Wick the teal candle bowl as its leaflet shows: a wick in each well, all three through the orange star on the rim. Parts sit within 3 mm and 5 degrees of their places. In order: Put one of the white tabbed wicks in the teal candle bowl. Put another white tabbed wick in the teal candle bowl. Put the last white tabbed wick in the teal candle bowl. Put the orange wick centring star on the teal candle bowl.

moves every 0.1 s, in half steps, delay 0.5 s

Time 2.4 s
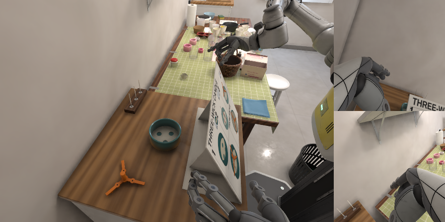C545 R555587430422560482478500598074t509490633i518609635m506551598r488550603e642546486 L527576281488544589598519504104t509510633i525388635m506387635r489387631e583642231

R466506503502496494500t502510500i500493500
R436510505503494492500t502510500i500491500
R410514505503490488500t502510500i500491500
R390516507505486484500t502510500i500490500
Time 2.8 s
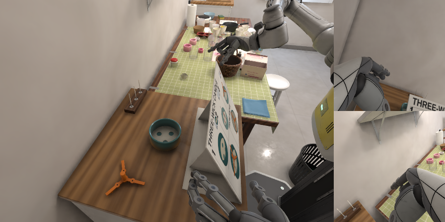C545 R555587430422560482478500598072t509490633i517609635m507547582r489543572e642546486 L527576281488544589598519504104t509510633i525388635m506387635r489387631e583642231

R382516507505484484500t502510500i500489500
R378518506507484483500t502511500i500489500
R376518506507484483500t502511500i500489500
R376520506507486485500t502510500i500489500e420512456
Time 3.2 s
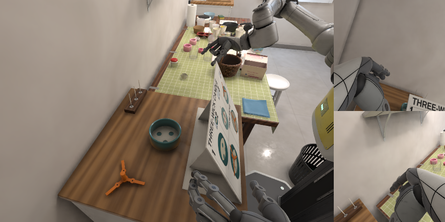C545 R544589431426564480474500597055t511502634i516600636m507547581r489543572e638548485 L527576281488544589598519504104t509510633i525388635m506387635r489387631e583642231

R378524508507486487500t501508500i500489500
R378526508507486487500t501507500i500489500
R378532508507486489500t501507501i500494500
R382536509507488491500t501509500i500494499
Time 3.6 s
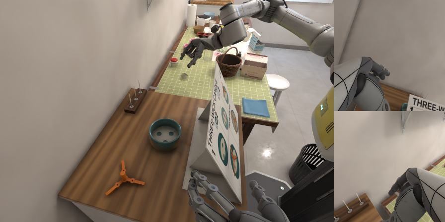C545 R518594432439575476463500593035t513515634i516586636m507547581r489543572e624552480 L527576281488544589598519504104t509510633i525388635m506387635r489387631e583642231

R386540509507490491500t500502499i500494498
R402542508508492495500t501514495i503480494m500500497r500501497
R422542506506494498500t500501500i500499500m500501500r500500499
R454538506i499504502m500500501
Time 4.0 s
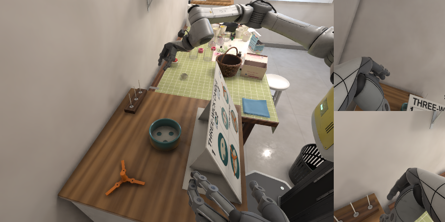C545 R491600433452583473453501588018t514525634i516573636m507547580r489543572e606555469 L527576281488544589598519504104t509510633i525388635m506387635r489387631e583642230

R482530505502500502500t499497502r500500502
R498516504t500509497i501490497m500500499r500500499
Rt500500501i500501500m500500499r500500501
Rt500499501
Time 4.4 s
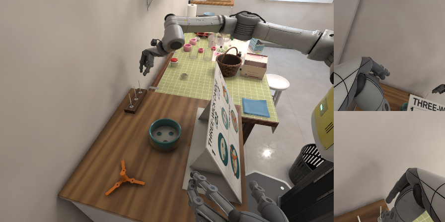C545 R468610435461588474446501584001t516536632i518559632m507547579r489544570e588562452 L527577281488544589598519504104t509510633i525388635m506387635r489387631e583642230

Rm500500501r500500501
Rt500499500
hold
R506496500
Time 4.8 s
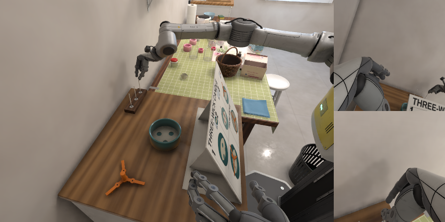C545 R463616436461589474446501584001t517537633i518561634m507547580r489544570e583567444 L527576281488544589598519504104t509510633i525388635m506387635r489387631e583642230

R506494502
hold
hold
hold
R504514500
